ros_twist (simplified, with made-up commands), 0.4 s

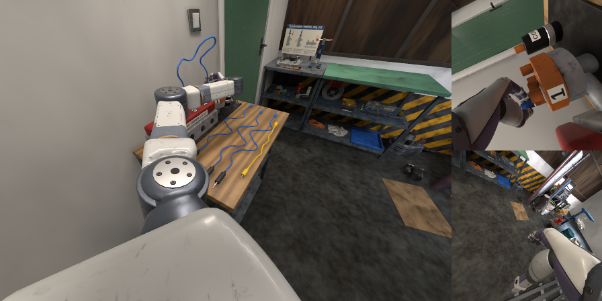R 573 -119 138, 0 0 -100, 100 0 0, 96, tips 15 -12 123, 21 106 124, 4 106 125, -13 107 122, -28 104 102. L 366 876 170, -70 66 -28, -67 -74 -6, 6, tips 14 -38 123, 21 -60 127, 8 -57 126, -11 -48 120, -29 -51 109. Base. Head 64 43. Camera 84 71 483, 32 66 -68, 90 -44 0

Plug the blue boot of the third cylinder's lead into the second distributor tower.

right_twist: {linear: {x: 0.000, y: 0.000, z: 0.000}, angular: {x: 0.00, y: 0.00, z: 0.00}}
right_gripper: {position: 0.096}
right_thumb: {thumb_x: 0.000, thumb_y: 0.000, thumb_z: 0.000}
right_index: {index_x: 0.000, index_y: 0.000, index_z: 0.000}
right_middle: {middle_x: 0.000, middle_y: 0.000, middle_z: 0.000}
right_ring: {ring_x: 0.000, ring_y: 0.000, ring_z: 0.000}
right_little: {little_x: 0.000, little_y: 0.000, little_z: 0.000}
left_twist: {linear: {x: 0.003, y: 0.001, z: -0.017}, angular: {x: 0.06, y: -0.15, z: 0.01}}
left_gripper: {position: 0.000}
left_thumb: {thumb_x: 0.000, thumb_y: 0.000, thumb_z: 0.000}
left_index: {index_x: 0.000, index_y: 0.000, index_z: 0.000}
left_middle: {middle_x: 0.000, middle_y: 0.000, middle_z: 0.000}
left_ring: {ring_x: 0.000, ring_y: 0.000, ring_z: 0.000}
left_little: {little_x: 0.000, little_y: 0.000, little_z: 0.000}
cmd_vel: {linear: {x: 0.000, y: 0.000}, angular: {z: 0.000}}
head: {pan: 0.00, tilt: 0.00}
